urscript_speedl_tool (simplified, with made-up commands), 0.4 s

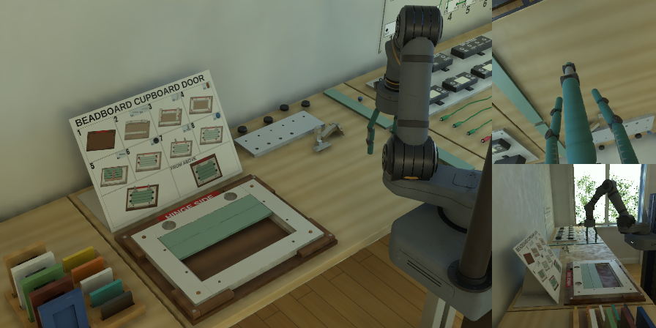R 395 1055 1555, 1 100 -1, -47 -1 -88, 83. Base. Camera 1906, 0 58 82, 100 0 0

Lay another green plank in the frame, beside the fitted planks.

speedl(in_tool([0.107, -0.205, 0.013, -0.02, 0.00, 0.52]), a=5)
rq_move(90)
set_base([0.000, 0.000, 0.000])
